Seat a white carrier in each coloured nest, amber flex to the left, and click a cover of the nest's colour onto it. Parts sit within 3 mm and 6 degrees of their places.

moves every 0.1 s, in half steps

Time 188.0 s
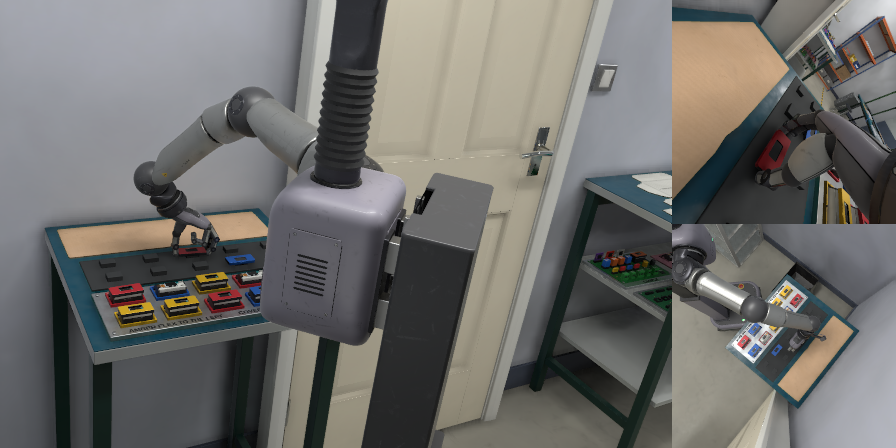C525 R446689605500600500592500540055t512503605i520571606m505571605r491534550e475597568

R513470490r500501498
R529462480502498499500
R557458460502496499500
R586460440500492500500t501512500r500501498
R609470424500492500500e574416513
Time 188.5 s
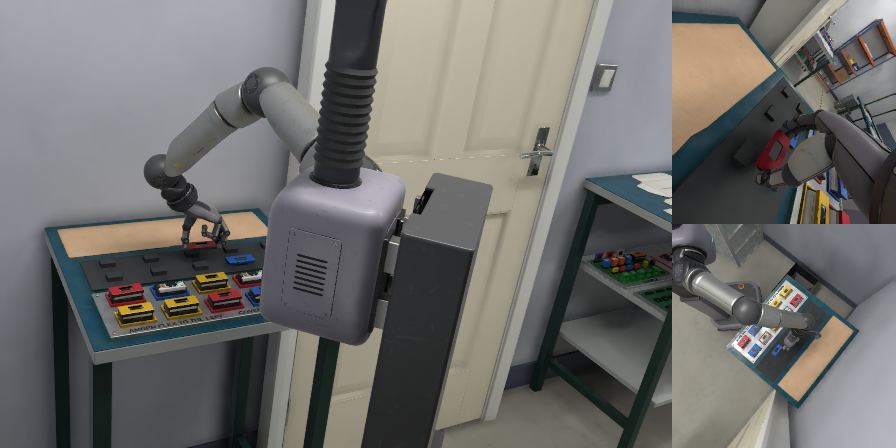C525 R454683600500600500591500542055t512503605i520571606m505571605r491535548e482586570

R619482416498492501500e572426508
R619492416500492500500
R609498422499492498500
R585504438499494498500
R556510458
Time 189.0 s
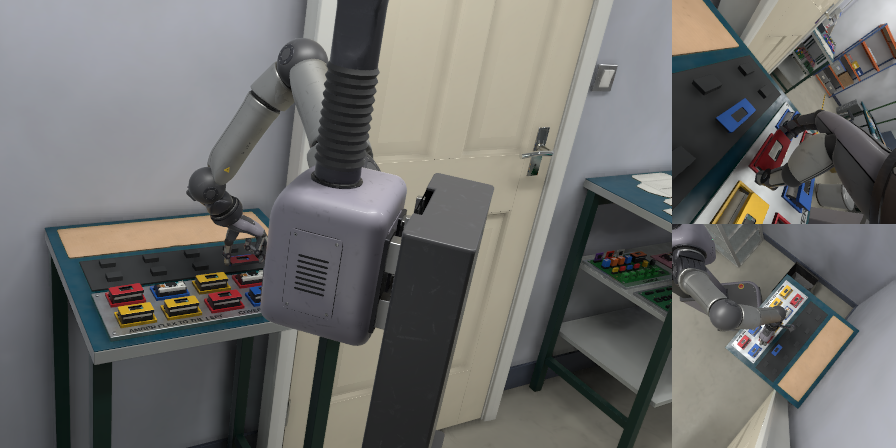C525 R477681584499600501588500548055t513503605i520571606m505571605r491536547e495573571

R530514477
R513514490
R505510496
hold
hold
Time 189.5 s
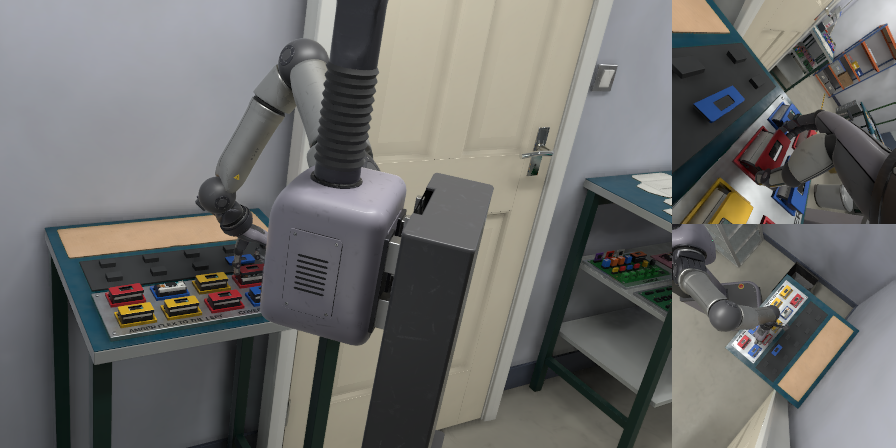C525 R481683582500600500588500548055t513503605i520571606m505571605r491536547e495574571

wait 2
R499500498
hold
R497500499
R498502501
R498506501
R499510498
R499510498
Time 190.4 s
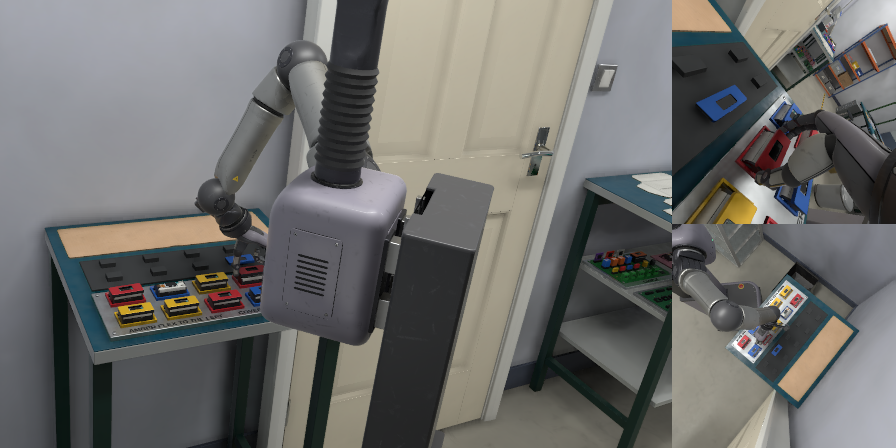C525 R481684582500600500588500548055t513503605i520571606m505571605r491536547e494575572

R499506498
hold
R499500498
hold
hold
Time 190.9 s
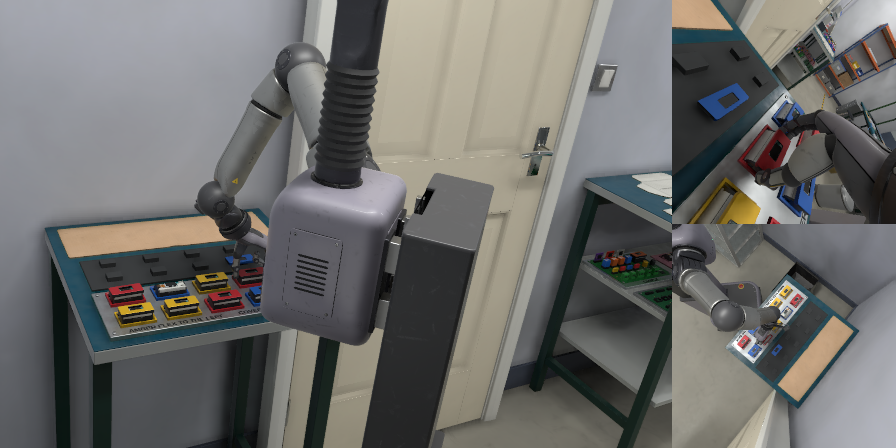C525 R481685582500600500588500548055t513503605i520571606m505571605r491536547e493576572

hold
hold
hold
R499500498
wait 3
R499498496t501506500i500497500m500497500
Rt500499500i500499500m500499500
Rt500498500i500502500m500501500
R499496498t500497500i500503500m500503500
R499488498t500496500i500504500m500504500
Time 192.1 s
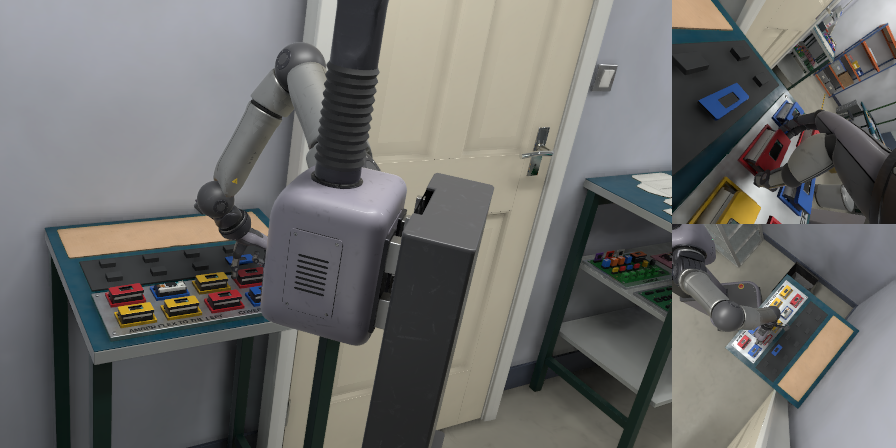C525 R481685582500600500588500548061t513500604i520574606m505574605r491536547e493576572

R498480501t500493500i500509500m500510500r500499502
R493472516t500496500r500499504
R486470536r501498505
R471478574m500502500r500499505
R460492600500502500500r500500505
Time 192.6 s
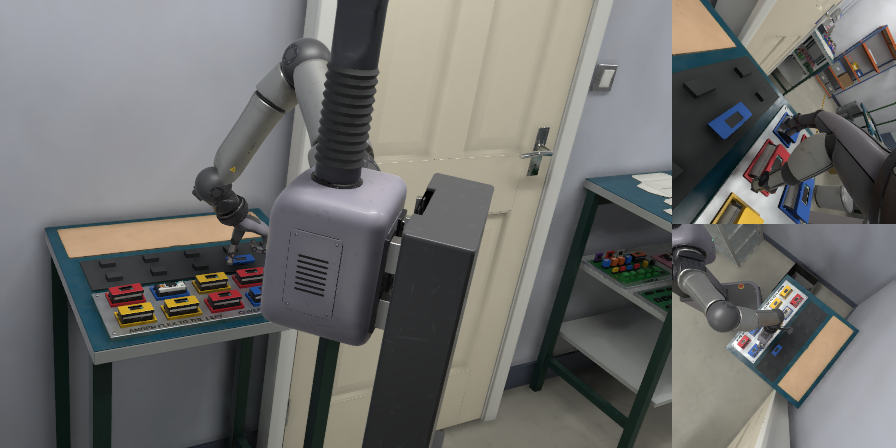C525 R478680590500600500588500548074t513496605i520582606m505583605r492534552e496573572

R459508603
R468520582r500500502
R480524547
R490522519
R497514503
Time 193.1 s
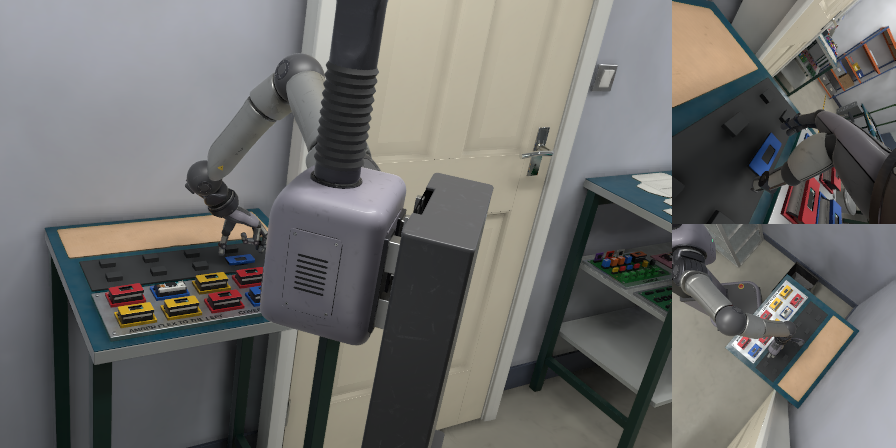C525 R472685603500600500588500547074t513496605i520582606m505583605r491534555e494581574

hold
hold
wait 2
R503506497t500505500i499496500m500495500
R505514496
R505520496500498500500i500496500
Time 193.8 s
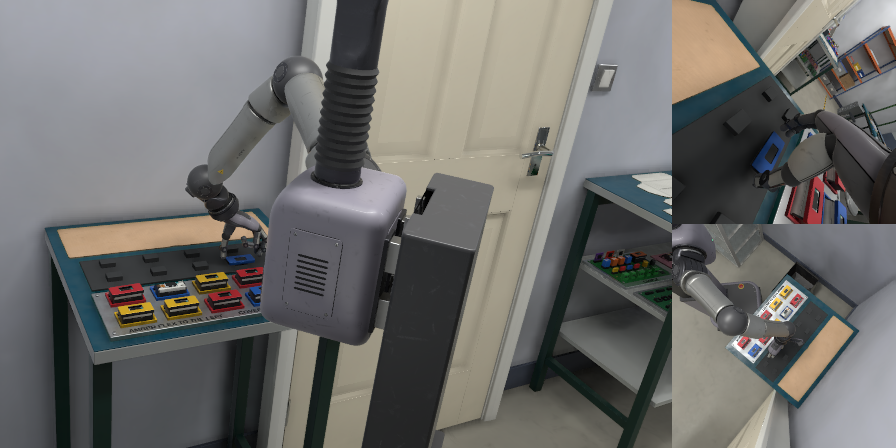C525 R473687603500600500588500547066t513500605i520578606m505579605r491534555e493582574

R503522497t500504500i500496500m500495500
R501516497t500505500i500496500m500495500
R501510497i500496500m500495500
Rt500504500i500496500m500495500
Rt500499500i500496500m500500499
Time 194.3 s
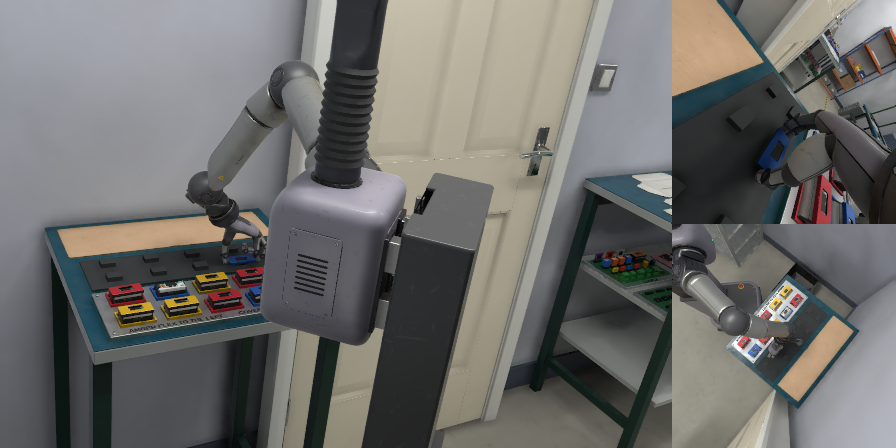C525 R473690603500600500588500548057t513504605i520574606m505574605r491534555e492584575

Rt500503500i500500499m500499500
Rt500509500i500499500m500497500r500500498
Rt500514500i500497500m500494500
Rt500512500r500500497
Rt500512499i500493500m500492499
Rr500500498
Rr500500498
Ri499494500r500500498
R501492497
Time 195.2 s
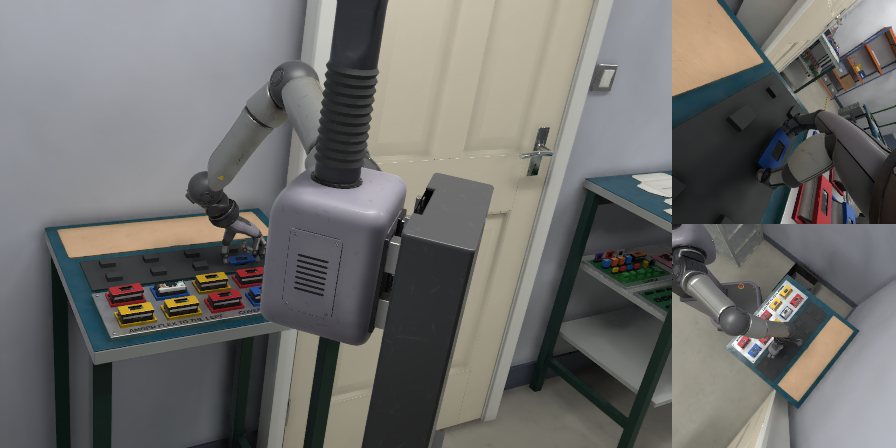C525 R473690603500600500588500548055t513505604i520573605m505573605r491534551e492585575

R499482498500498500500t501512500r500501498
R497468493500490500500
R493460488500478500500
R484456476500456500500i500495500r500501498
R478460468500434500500
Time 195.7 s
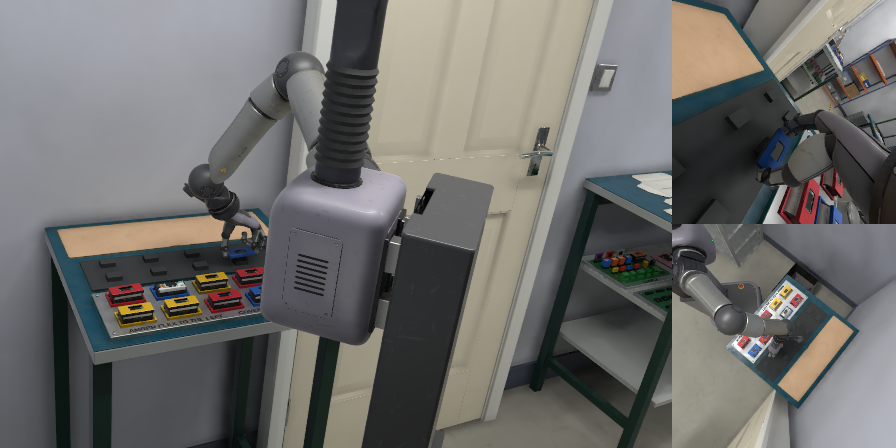C525 R472684601500600500582500558055t513505604i520573605m505573605r491535548e494579574

R473472459500418500500
R472484457500412500500
R470494456500408500500
R470498456500408500500
R471500454500408500500
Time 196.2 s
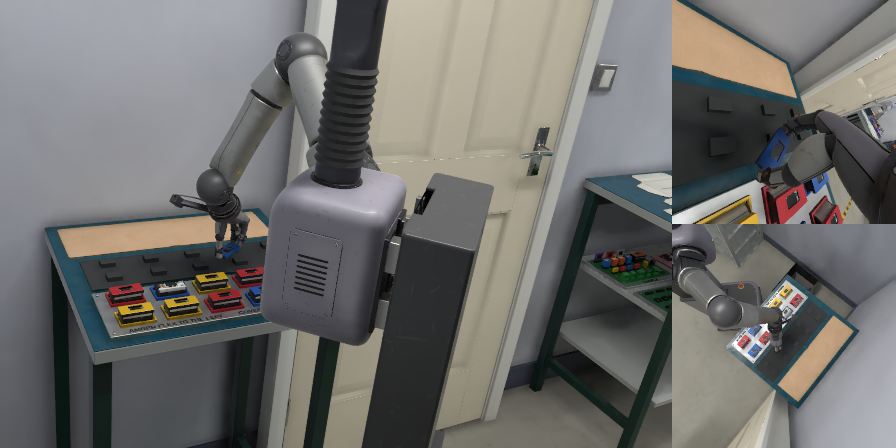C525 R466680593500600500531500595055t513505604i520573605m505573605r491536547e493570569

R471498454501408502500
R471498454499408503500
R469498454498408501500e527494509
R469498454500406500500
R470498456500406500500
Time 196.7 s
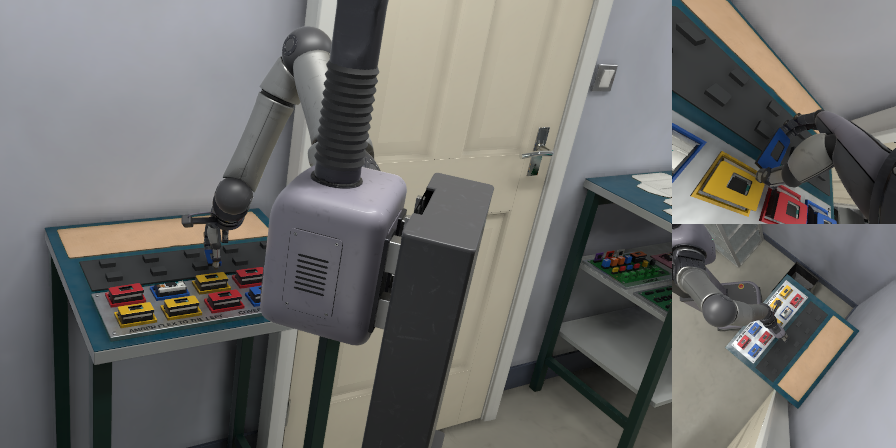C525 R459680584500600500464501593055t513505604i520573605m505573605r491536547e497568569

R469498454501406502500
R469498454501408502500
R469498454501408502500
R470498456500408500500
R470498456500408500500
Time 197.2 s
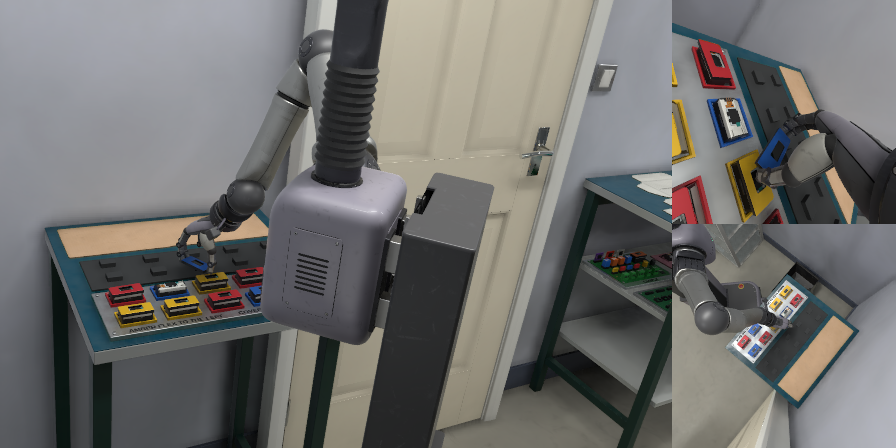C525 R453680574500600500413500549055t513505604i520573605m505573605r491536547e504569572

R470500456500408500500
R468498457500406500500
R470498456498408501500
R470498458498410501500
R474500461501418502500
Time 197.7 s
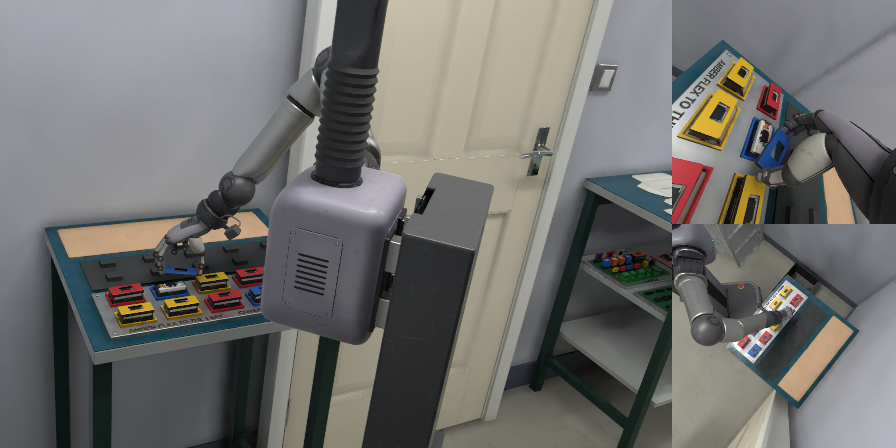C525 R446680565500600500401500483055t513505604i520573605m505573605r491536547e511576577

R480504471501436502500
R485508480500456500500
R491512488500476500500
R497514493
hold
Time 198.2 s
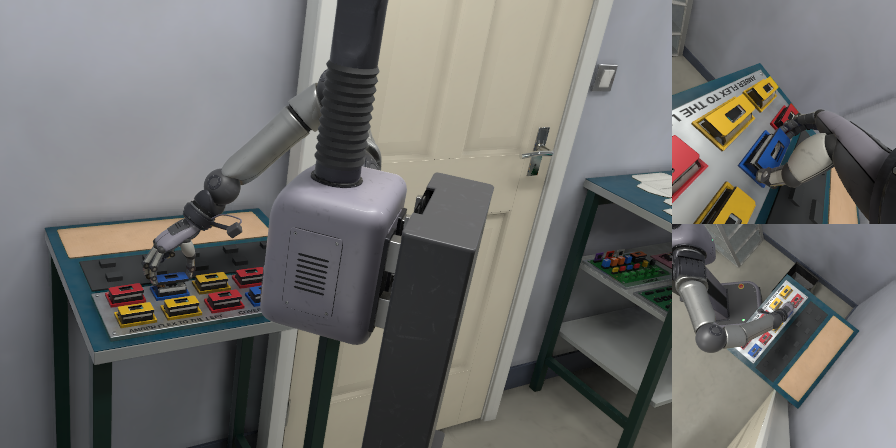C525 R443682561500600500412500452055t513505604i520573605m505573605r491536547e513585580

hold
R499500498
R499500498
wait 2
R500500500
R500502500
R500508500
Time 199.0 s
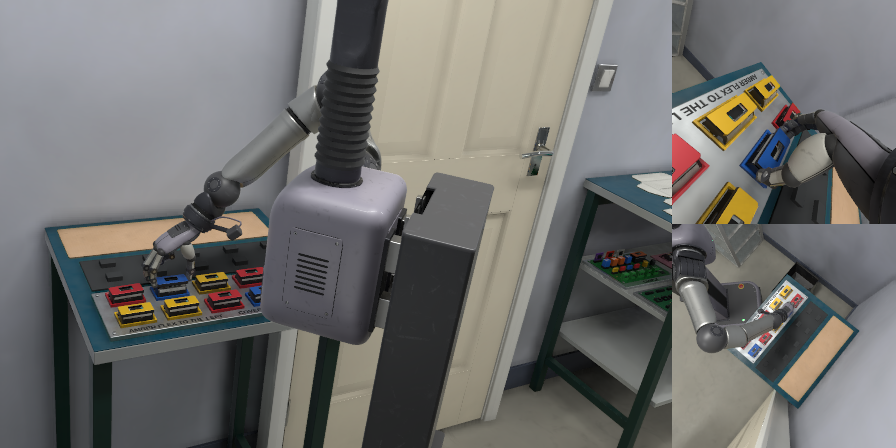C525 R443683561500600500412500452055t513505604i520573605m505573605r491536547e513586580

R499510498
R499510498
R499506498
R501504497
hold
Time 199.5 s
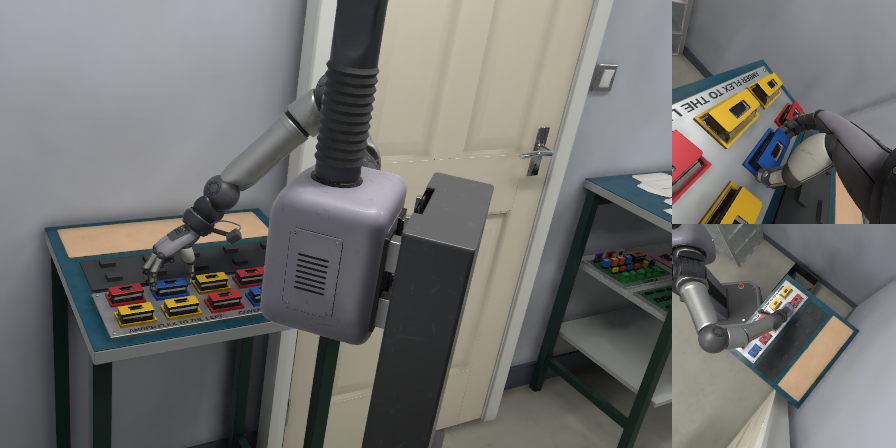C525 R443685561500600500412500452055t513505604i520573605m505573605r491536547e512588581

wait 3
R499498498t500506500i500497500m500497499
Rt501500500i500499500m500499500
Rt500498500i500502500m500502500
R499496498t500497500i500503500m500503500
R499492498t500497500i500504500m500504500
R499484498t500496500i500505500m500505500r500499502
R501480497r500499504
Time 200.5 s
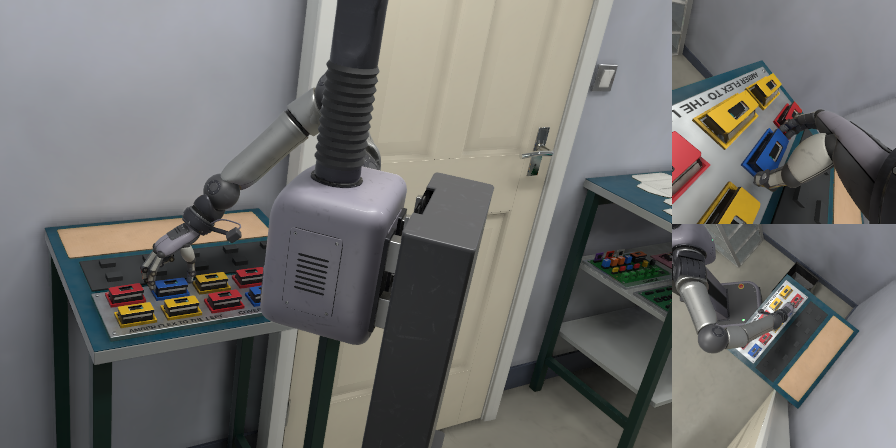C525 R443684561500600500412500452064t513501604i520578605m505577605r491535547e513587581

R501478497r500499504
R499484498r500499505
R499490498r500499504
Rr500500504
Rt499500500r500500502
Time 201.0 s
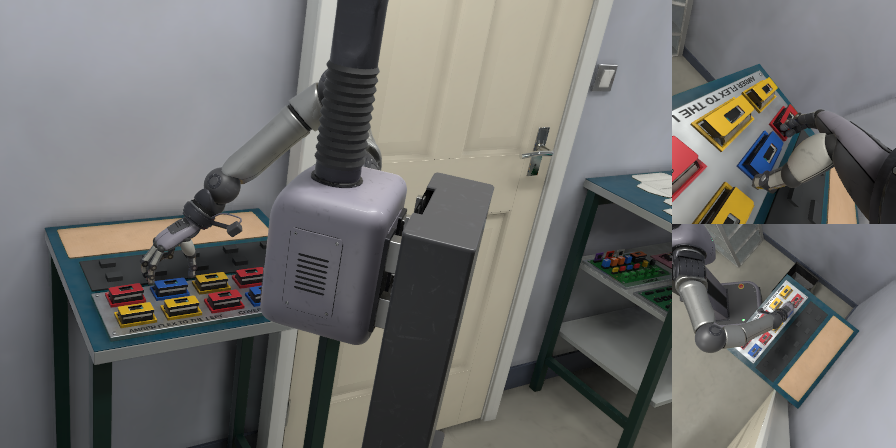C525 R443681561500600500412500452068t513499604i520580605m505580605r491534555e513585580

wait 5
Rt500509500i500491500m500491500
Rt500513500i500488500m500488500
Rt500512500i500488500m500488500
Rt500511500i500488500m500488500
Rt500511500i500488500m500488500
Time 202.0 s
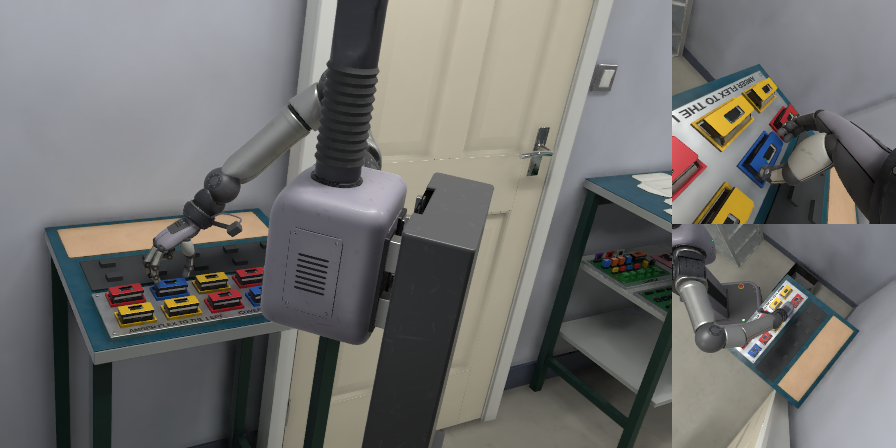C525 R443681561500600500412500452042t512511604i520566605m505566605r491534555e513585580

Rt500510500i500495500m500495500
Rt500505500i500495500m500495500
Rt500503500i500497500m500497500
Rt500499500i500498500m500499500
Rt500501500i500499500m500499500
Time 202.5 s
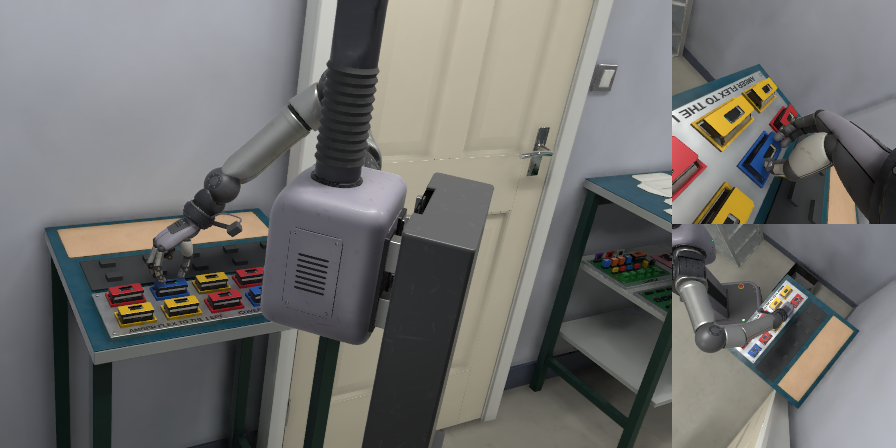C525 R443681561500600500412500452024t512520605i520557605m505557605r491534555e513585580

Rt500501500i500499500m500499500
hold
hold
Rt500501500
Rt500501500
hold
R502498499
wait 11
R501502497
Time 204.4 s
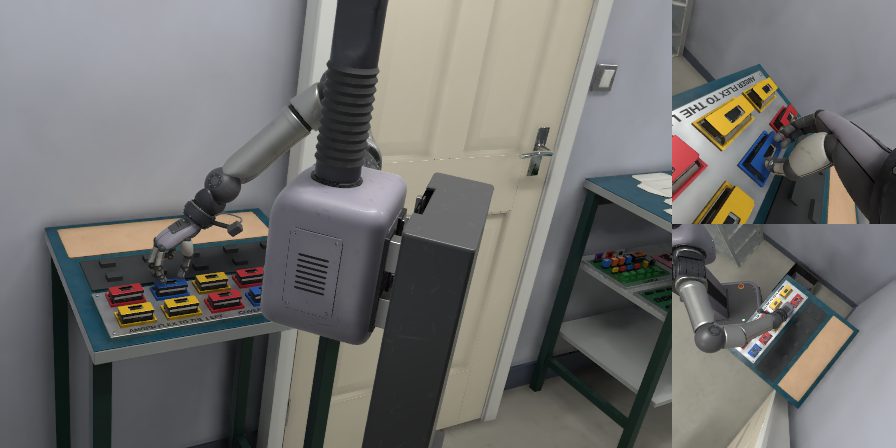C525 R443681561500600500412500452022t513521605i520556605m505557605r491534555e514585580

R501506497
R499514498
R499522498
R499526498
R502532499i500501500
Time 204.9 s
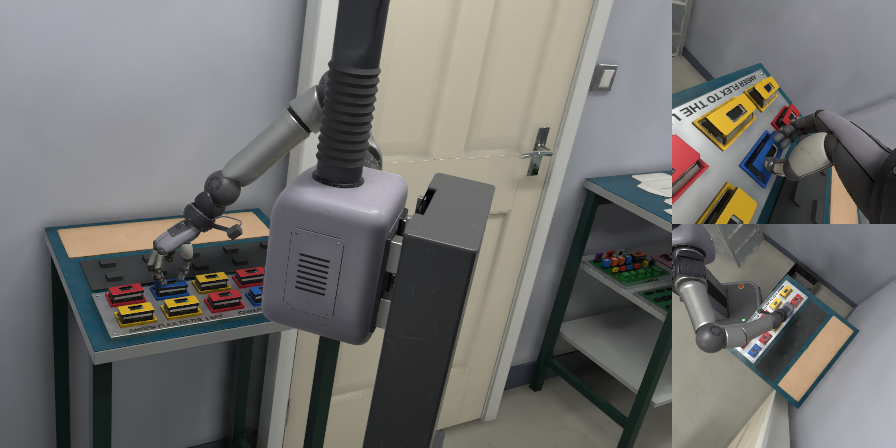C525 R443683561499600500412500452023t512520605i520555605m505556605r491534555e513586580

R502532499t500502500
Ri500502500m500501500
R503522501t501503500
R503510501t501502500
R503504501i500501500
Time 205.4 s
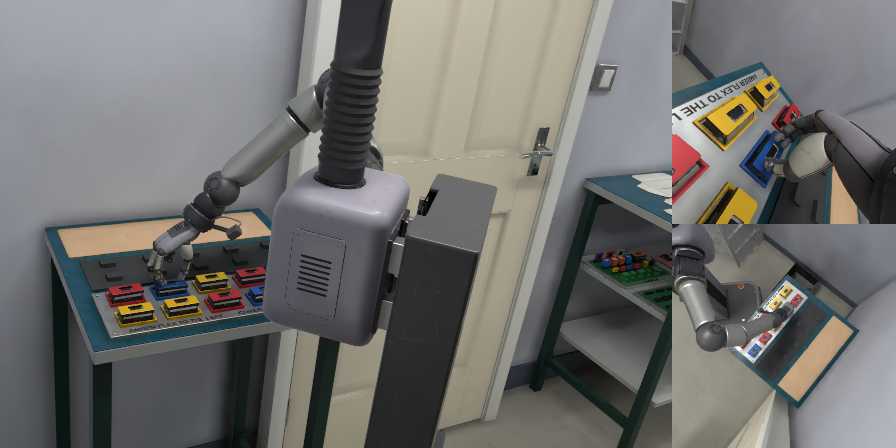C525 R443683561500600501412501452023t512521604i520556605m505556605r491534555e512586580

Rt500501500m500499500r500500499
hold
R501504497
hold
hold
R499496496
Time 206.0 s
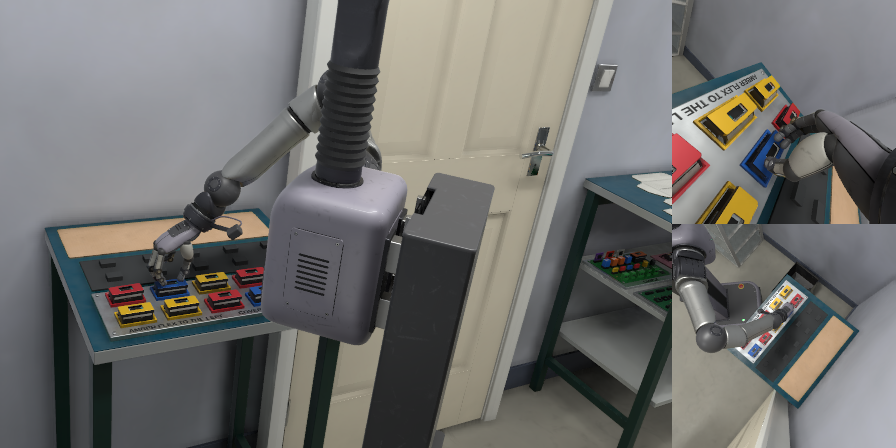C525 R443683561500600500412500452022t513521604i520556605m505555605r491534554e513586580

R493490494
R474484484
R450480473
R423486458
R407492447
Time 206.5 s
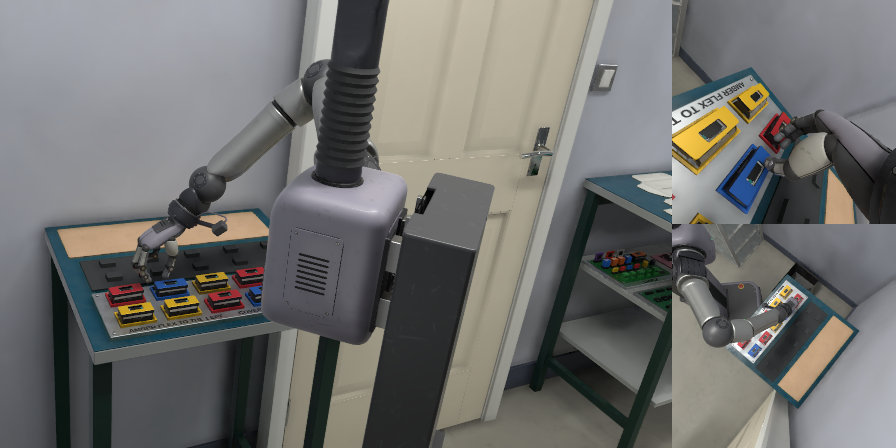C525 R434680557500600500412500452022t512521604i520556605m505555605r491534554e506583579

R417500449m500501500r500500501
R439502460
R468510478
R488516492
R499524498
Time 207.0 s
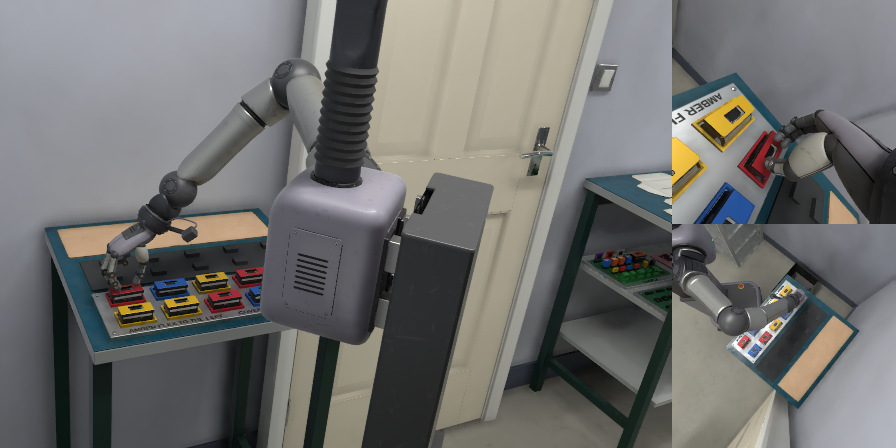C525 R424682551500600500412500452022t512521604i520556605m505556605r491534555e493584575

R502528499
R501528497t500501500
R502532499i500502501
hold
R502528499r500500499
